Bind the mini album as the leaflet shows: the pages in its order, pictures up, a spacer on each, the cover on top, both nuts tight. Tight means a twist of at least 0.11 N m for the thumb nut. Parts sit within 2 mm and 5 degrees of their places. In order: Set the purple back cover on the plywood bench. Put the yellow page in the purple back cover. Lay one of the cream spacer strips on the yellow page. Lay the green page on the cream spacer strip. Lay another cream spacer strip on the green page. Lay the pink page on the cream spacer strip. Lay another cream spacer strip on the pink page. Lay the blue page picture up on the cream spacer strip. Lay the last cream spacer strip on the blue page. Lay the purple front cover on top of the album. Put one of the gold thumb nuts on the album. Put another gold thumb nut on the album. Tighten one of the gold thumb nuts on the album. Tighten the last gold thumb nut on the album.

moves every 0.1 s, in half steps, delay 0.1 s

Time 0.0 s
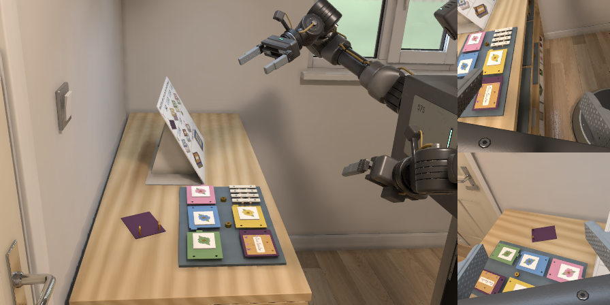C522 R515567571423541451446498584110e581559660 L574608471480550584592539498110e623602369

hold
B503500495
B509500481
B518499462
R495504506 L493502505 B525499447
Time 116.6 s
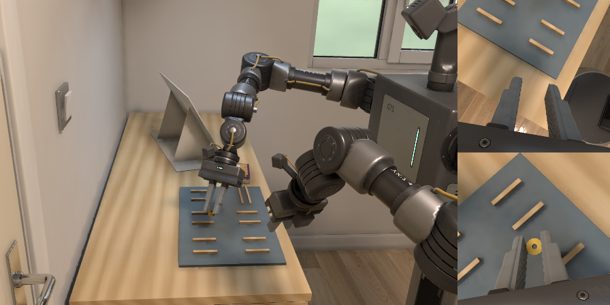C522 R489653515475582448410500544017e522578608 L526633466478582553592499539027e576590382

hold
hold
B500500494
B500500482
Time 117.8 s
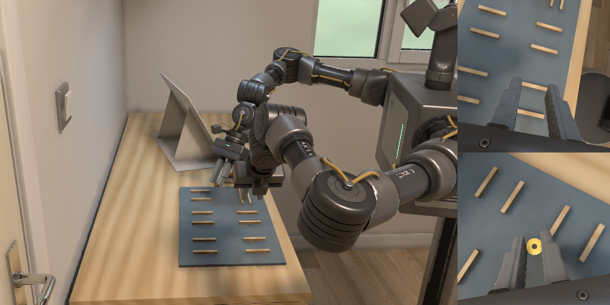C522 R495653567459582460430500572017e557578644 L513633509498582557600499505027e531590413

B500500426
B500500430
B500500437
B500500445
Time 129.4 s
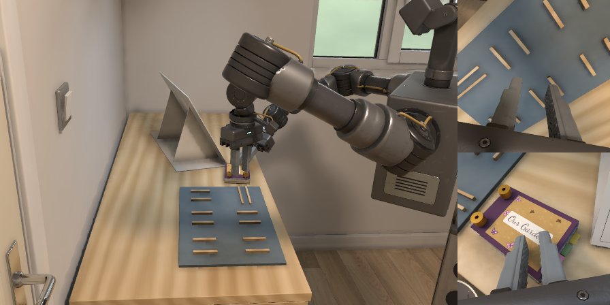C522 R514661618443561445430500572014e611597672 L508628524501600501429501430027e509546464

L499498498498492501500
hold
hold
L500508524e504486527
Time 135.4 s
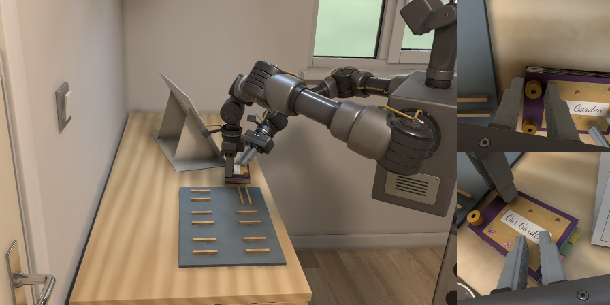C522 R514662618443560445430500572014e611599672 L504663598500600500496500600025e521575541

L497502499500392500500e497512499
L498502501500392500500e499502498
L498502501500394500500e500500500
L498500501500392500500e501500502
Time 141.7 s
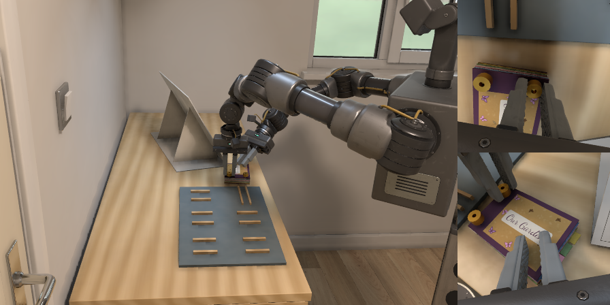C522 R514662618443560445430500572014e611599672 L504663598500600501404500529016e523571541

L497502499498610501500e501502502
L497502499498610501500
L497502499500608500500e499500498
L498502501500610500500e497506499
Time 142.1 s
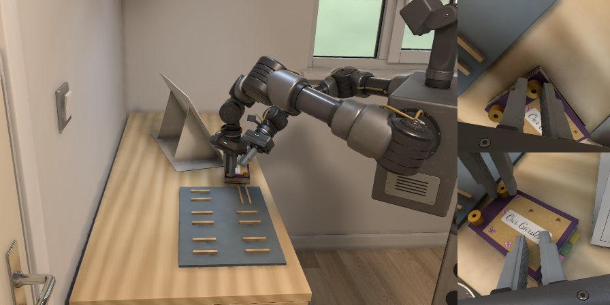C522 R514662618443560444430500572014e611599672 L504663598500600500454500589016e523570542

L498500501500610500500e498506501
L498500501500610500500
L498500501500604500500e501500502
L498500501500566500500
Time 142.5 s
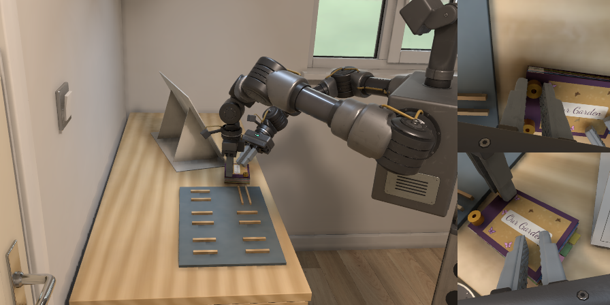C522 R514662618443560444430500572014e611599672 L504663598500600500531500595016e523571542

L498500501500524500509
L498500501500498500500
L498500501500482500500
L498502501500448500500
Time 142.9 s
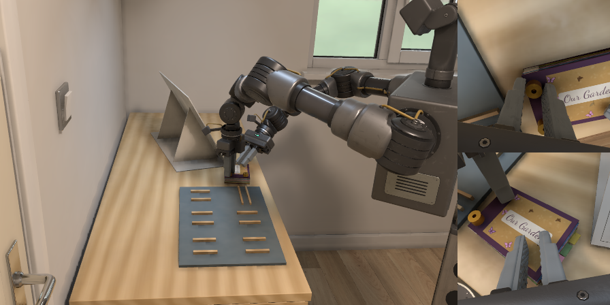C522 R514662618443560444430500572014e611599672 L504663598500600500546500589025e523571542

L498502501500414500500
L498502501500396500500
L498504501500394500500
L497502499500392500500e496514498
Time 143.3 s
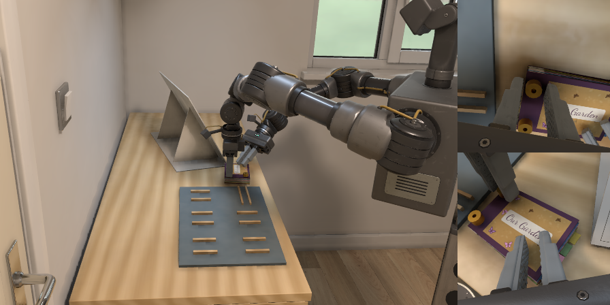C522 R514662618443560444430500572014e611599672 L504663598500600500486500599025e521576541

L497502499499392498500e501504502
L498500501499392498500e501502502
L499502503500392500500e501500502
L498502501500392500500e500498500
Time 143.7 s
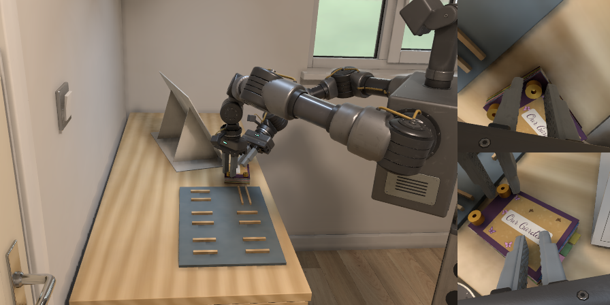C522 R514662618443560445430500572014e611599672 L504663598500600500420500561025e521577541

L498502501500392500500e500500500
L498502501500390500500e500502500
L500502500500394500500e500500500
L498502501500394500500e500498500
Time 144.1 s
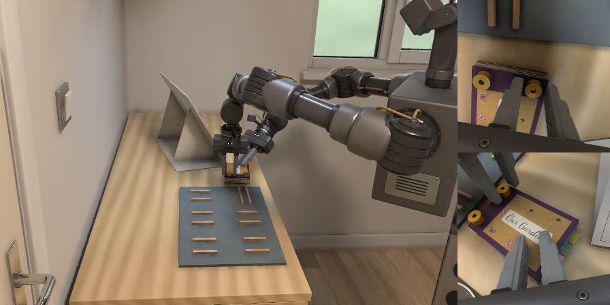C522 R514662618442560444430500572014e611599672 L504663598500600500401500486025e521577541

L498500501500400500500
L498502501500434500500
hold
hold
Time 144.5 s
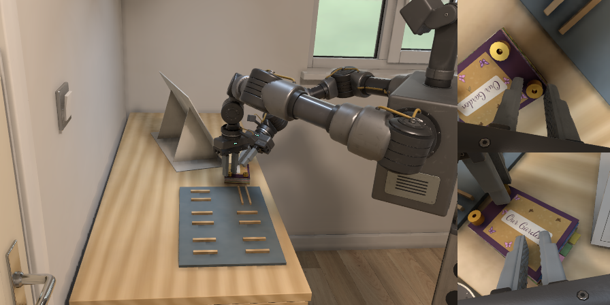C522 R514662618443560444430500572014e611599672 L504663598499600500424499435025e521578541

hold
L498500501499544498488e503480498
L498500501499588498500
L500500500500610500500
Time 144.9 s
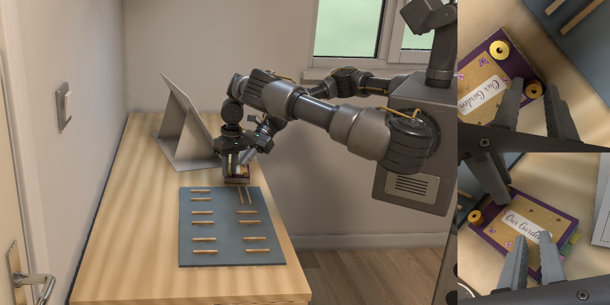C522 R514662618442560444430500572014e611599672 L504663598500600500413500451021e522575542

L500502500500610500500
L500502500500610500500
L498502501500610500500
L498502501499610498500e504494502
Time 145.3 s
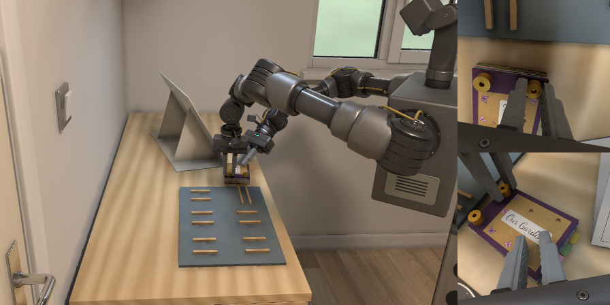C522 R514662618443560445430500572014e611599672 L504663598500600500404500529016e523571541

L498502501499610498500e501502502
L498502501500610500500e498504501
L498502501500610500500e500500500
L498500501500610500500e500500500
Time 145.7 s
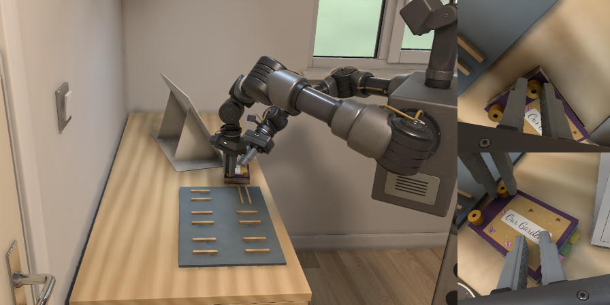C522 R514662618443560445430500572014e611599672 L504663598500600500454500589016e523571542

L498500501500610500500e499500498
L498500501500610500500e499500498
L498500501500602500500e499502498
L498500501500566500500
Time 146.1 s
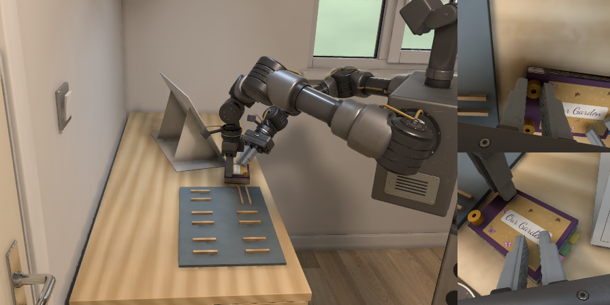C522 R514662618442560444430500572014e611599672 L504663598500600500531500595016e523571542

L498500501500524500509
L498500501500498500500
L498500501500482500500
L498502501500448500500
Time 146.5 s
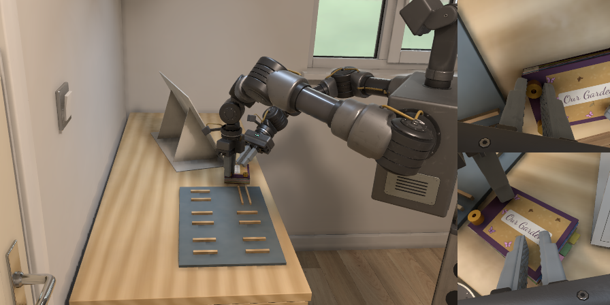C522 R514662618443560445430500572014e611599672 L504663598500600500546500589025e523571542

L498502501500414500500
L498502501500396500500
L498502501500392500500
L498502501500394500500e496514498
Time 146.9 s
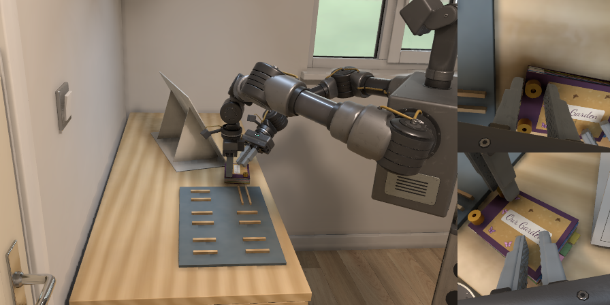C522 R514662618443560444430500572014e611599672 L504663598500600500487500599025e521576541

L498502501500392500500e499502498
L500502500500394500500e500498500
L498502501500392500500e501500502
L498502501499392498500e500502500
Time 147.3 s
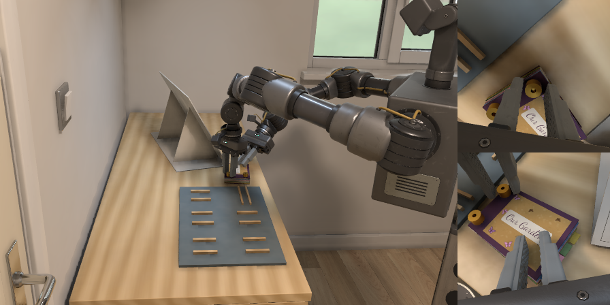C522 R514662618443560445430500572014e611599672 L504663598499600500421500561025e521577541

L498502501501392497500e500500500
L498502501500392500500e499500498
L498502501500392500500e499500498
L498502501500392500500e500500500
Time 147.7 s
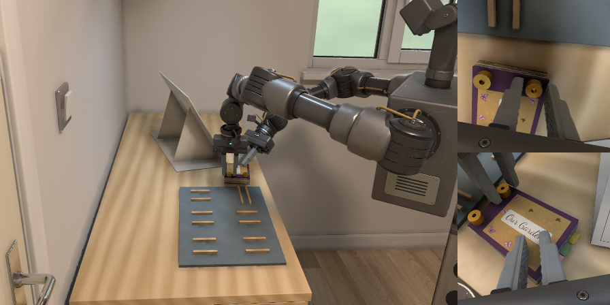C522 R514662618443560444430500572014e611599672 L504663598500600500401500486025e521577541

L498500501500400500500e500500500
L498502501500434500500
L500502500500482500488
L498502501500540500500
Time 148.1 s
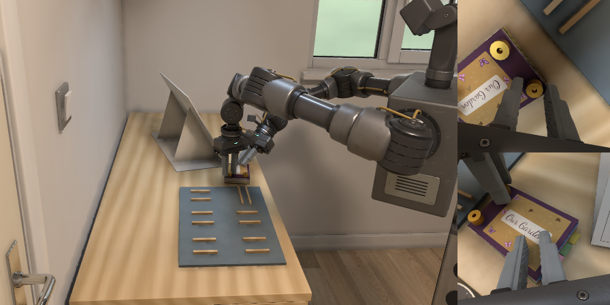C522 R514662618443560444430500572014e611599672 L504663598500600500424500435025e521577541

L498500501500586500500
L498502501499606498500e509470503
L498500501499610498500
L498500501500610500500
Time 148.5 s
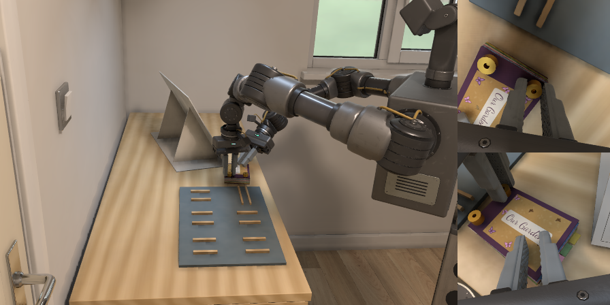C522 R514662618443560445430500572014e611599672 L504663598500600500401500489017e522572542

L498500501500612500500e503490501
L498500501500610500500e500500500
L498500501500610500500e500500500
L498500501500608500500e500500500
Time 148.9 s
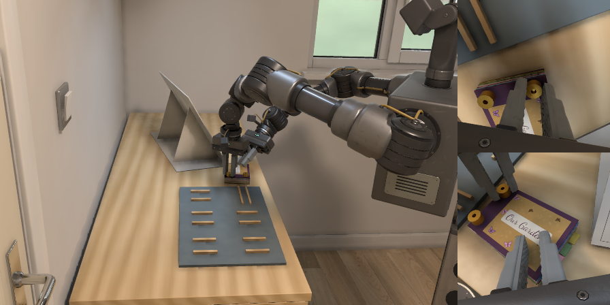C522 R514662618442560444430500572014e611599672 L504663598500600500423500564017e523571542

L498500501500610500500e500500500
L498500501500610500500e500500500
L498500501500610500500e500500500
L498500501500608500500e499500498
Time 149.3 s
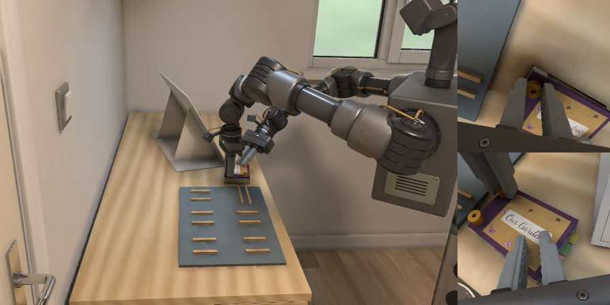C522 R514662618443560444430500572014e611599672 L504663598500600500492500600017e523571542

L498500501500604500500
L498500501500566500500e500498500
hold
hold
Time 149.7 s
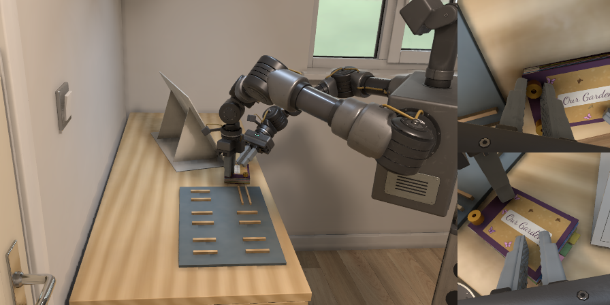C522 R514662618443560444430500572014e611599672 L504663598500600500549500587017e523571542

hold
L498500501500494500510
L498500501500482500508
L498500501500448500500
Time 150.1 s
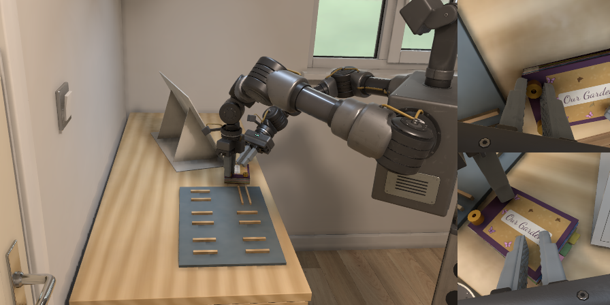C522 R514662618443560444430500572014e611599672 L504663598500600500546500589017e523571542

L498500501500414500500
L498500501500396500500
L498502501500392500500
L500504500500392500500e496514498
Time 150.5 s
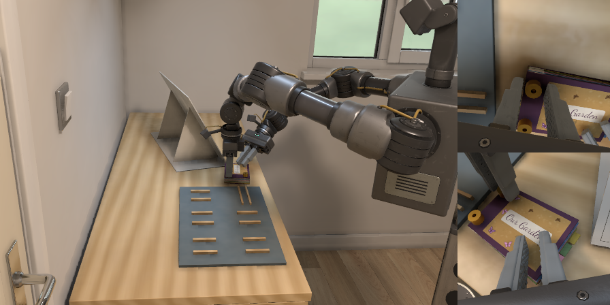C522 R514662618443560445430500572014e611599672 L504663598500600500487500599025e521576541

L498502501500392500500
L498502501500392500500e500502500
L498502501500392500500e499498498
L498502501500392500500e499498498
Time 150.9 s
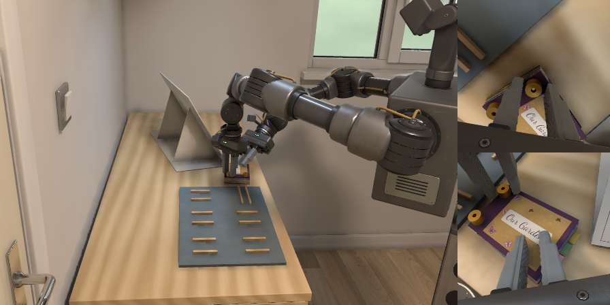C522 R514662618443560444430500572014e611599672 L504663598499600500420500560025e521577541

L500502500502392499500e500498500
L500502500499392498500e499502498
L498502501499394498500e500502500
L498502501500394500500e501498502
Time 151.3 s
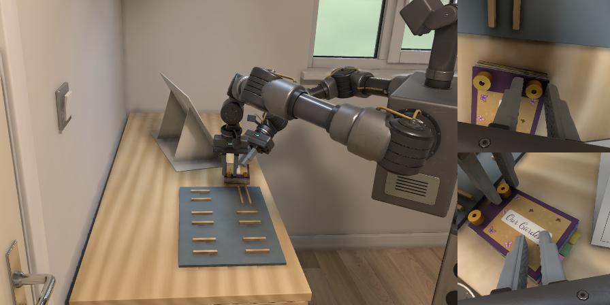C522 R514662618443560445430500572014e611599672 L504663598500600500401500487025e521577541

L498502501500398500500
L498500501500434500500e499502498
L497502499500482500489
L498502501500542500500
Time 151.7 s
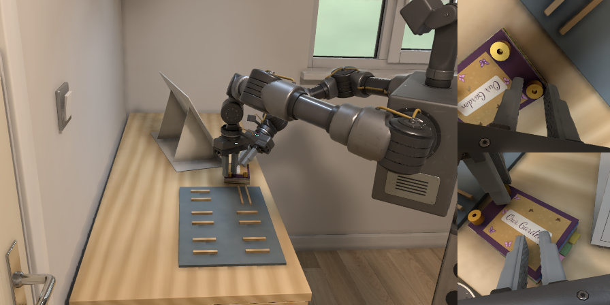C522 R514662618442560444430500572014e611599672 L504663598500600500424500435025e521577541

L498502501500586500500
L498502501500606500500
L498502501499608498500e509472503
L498502501499610498496
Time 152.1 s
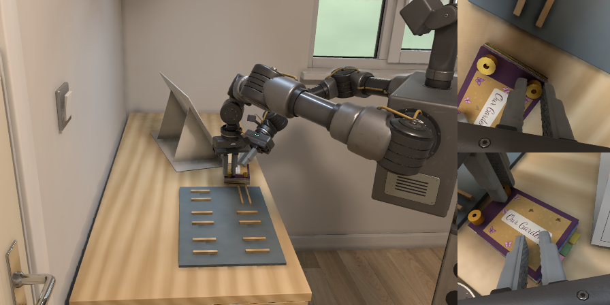C522 R514662618443560445430500572014e611599672 L504663598500600500401500489017e522573541

L498502501500610500500e506482501
L498500501500608500500e501498502
L498500501500610500500e499500498
L498500501500610500500e500500500
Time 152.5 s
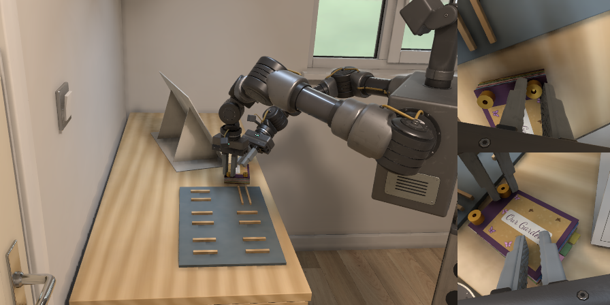C522 R514662618443560444430500572014e611599672 L504663598500600500423500563017e523571542

L498500501500610500500
L498500501500610500500e501500502
L498500501500610500500e499502498
L498500501500610500500e498502497
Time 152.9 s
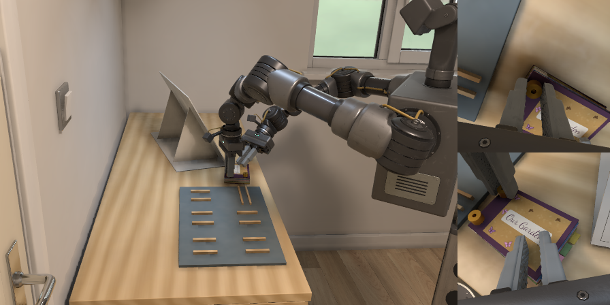C522 R514662618442560444430500572014e611599672 L504663598500600500492500600017e523571542

L498500501500604500500e498502497
L498500501500566500500
L498500501500524500510
L498500501500498500508
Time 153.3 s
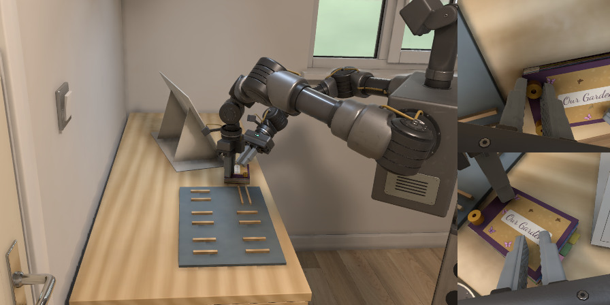C522 R514662618443560444430500572014e611599672 L504663598500600500549500587017e523571542

L498500501500482500500
L498502501500448500500
L498502501500414500500
L498502501500396500500
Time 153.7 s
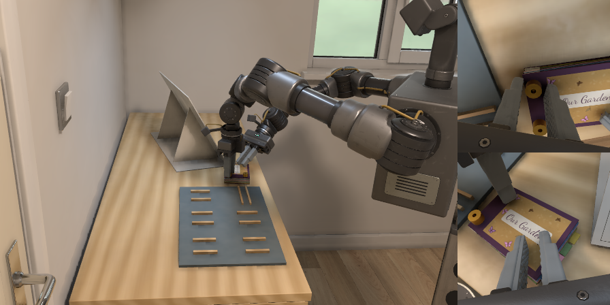C522 R514662618442560445430500572014e611599672 L504663598500600500525500597025e522574541

L500502500500390500500
L500502500500394500500e496512498
L498502501500392500500e500502500
L498502501500392500500e500500500
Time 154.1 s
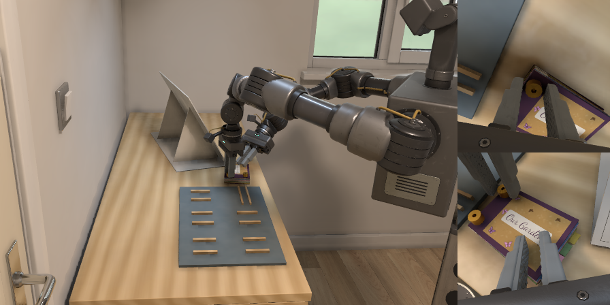C522 R514662618443560444430500572014e611599672 L504663598500600500442500581025e521577541

L498502501500390500500e500502500
L498502501500392500500e500500500
L498502501500392500500e500500500
L498502501502392499500e500498500
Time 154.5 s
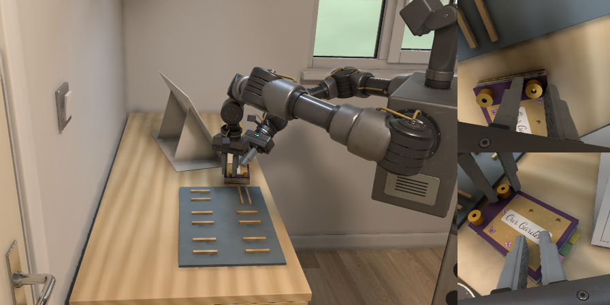C522 R514662618443560444430500572014e611599672 L504663598499600500403499525025e521577541

L498502501501392497500e500502500
L498500501499394498500e500500500
L498500501500400500500
L498502501500436500500
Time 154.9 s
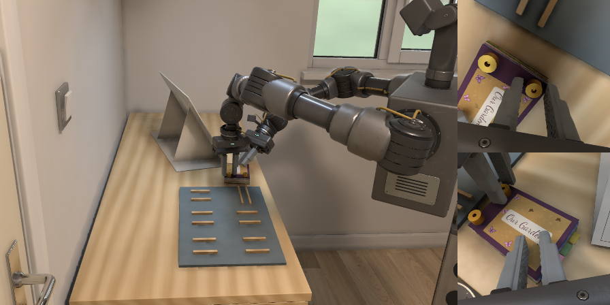C522 R514662618443560445430500572014e611599672 L504663598500600500413500450025e521577541

hold
L498502501500496500500
hold
hold
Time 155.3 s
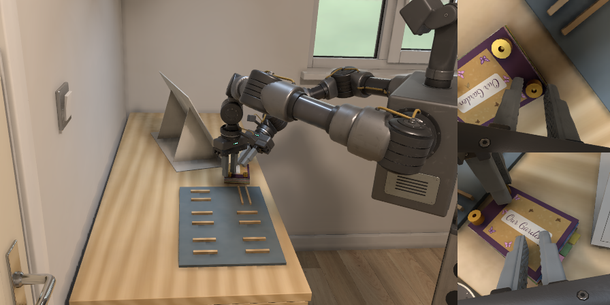C522 R514662618443560444430500572014e611599672 L504663598500600500425500434025e521578541

L500502500500546500489
L499502498500590500500e504474499
L498500501500608500500
L500500500500610500500
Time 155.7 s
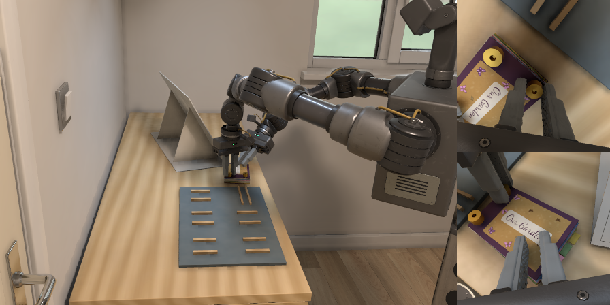C522 R514662618442560444430500572014e611599672 L504663598500600500405500469017e521575541

L500500500500610500500
L500500500500608500497
L498500501498610501500e506490505
L498500501498612501500
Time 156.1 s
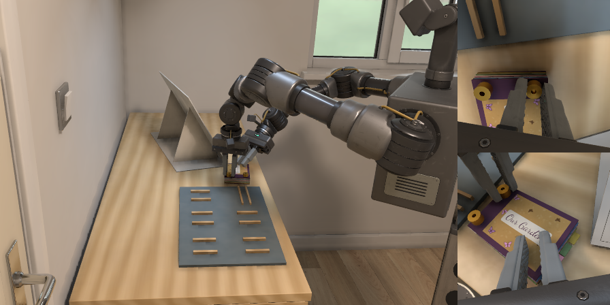C522 R514662618443560444430500572014e611599672 L504663598500600501412500547016e522571541

L498500501500610500500e501498502
L498500501500610500500e499502498
L498500501500610500500e498506501
L498500501500610500500e499500498
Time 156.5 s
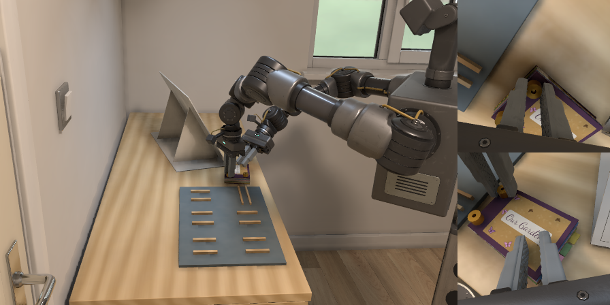C522 R514662618442560444430500572014e611599672 L504663598500600500473500596016e523571541

L498500501500608500500e500500500
L498500501500602500500
L498500501500566500500
L498500501500524500509
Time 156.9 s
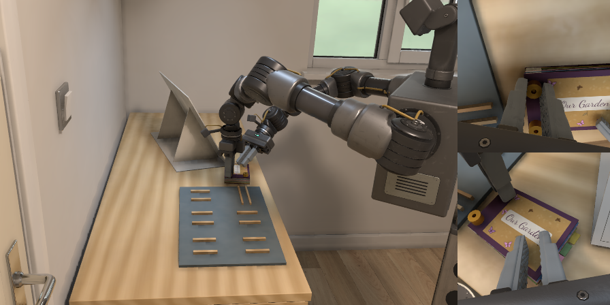C522 R514662618443560444430500572014e611599672 L504663598500600500545500589016e523570542

L498500501500498500500
L498500501500482500500
L498500501500448500500
L500502500500414500500
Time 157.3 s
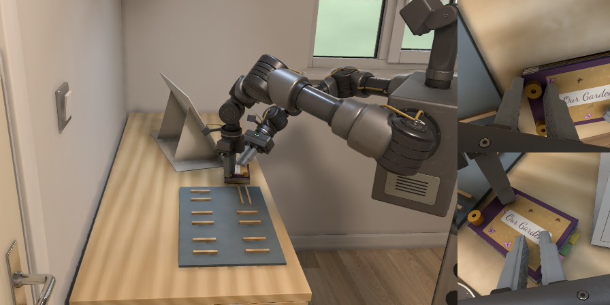C522 R514662618443560445430500572014e611599672 L504663598500600500540500592025e523571541

L500504500500396500500
L498502501500394500500
L498502501499392498500
L497502499499394498500e499514503
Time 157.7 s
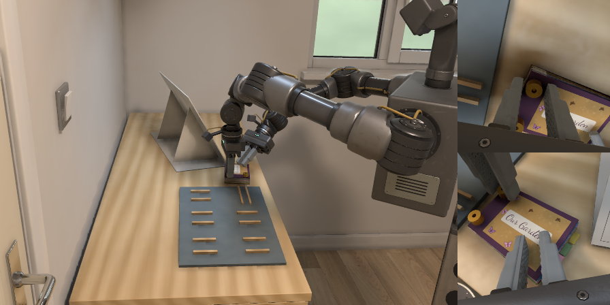C522 R514662618443560444430500572014e611599672 L504663598500600501467499595025e521576541

L498502501500392500500e500502500
L498502501500392500500e501498502
L498502501500392500500e501500502
L498502501499392498500e501502502
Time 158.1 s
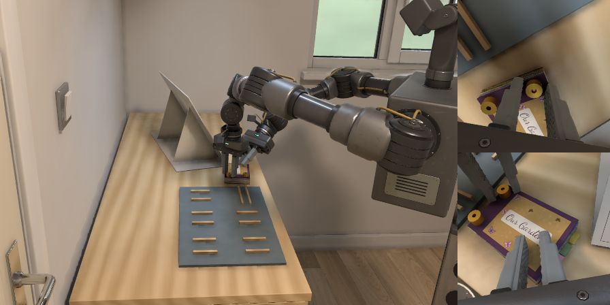C522 R514662618443560445430500572014e611599672 L504663598500600500410500544025e521577541

L500502500499392498500e501502502
L498502501500392500500e500500500
L498502501500392500500
L498502501500400500500e499500498
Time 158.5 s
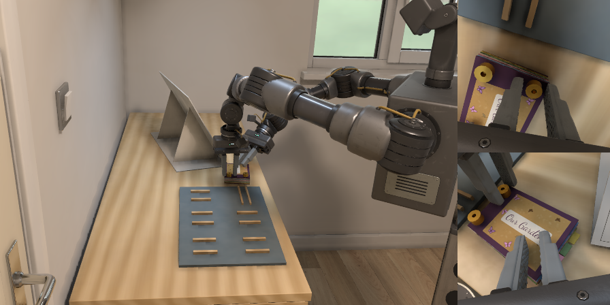C522 R514662618442560444430500572014e611599672 L504663598500600500406500467025e521578541

L497502499500436500500
L498500501500482500488
L500502500500540500500
L498502501500584500500
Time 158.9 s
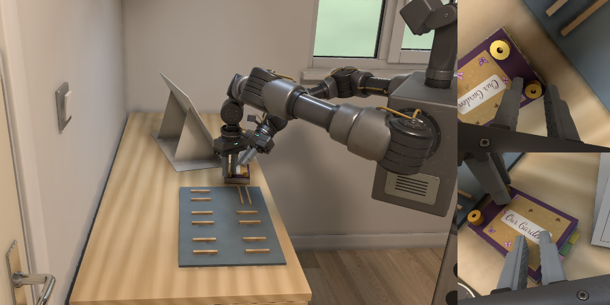C522 R514662618443560445430500572014e611599672 L504663598500600500421500438023e521576541

L498502501499606498500e509472503
L498502501499612498500
L498500501500610500500
L498500501500610500500e503490501
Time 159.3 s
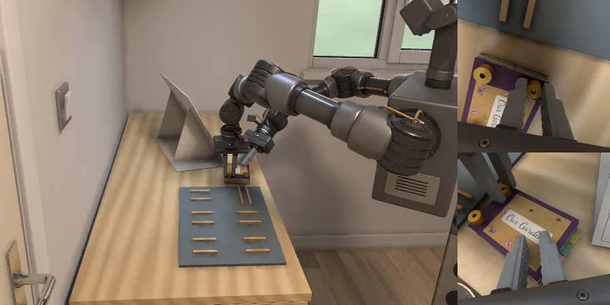C522 R514662618443560444430500572014e611599672 L504663598500600500400500508017e523571541

L498500501500612500500e501498502
L498500501500608500500e500500500
L498500501500610500500e500500500
L498500501500610500500e499500498
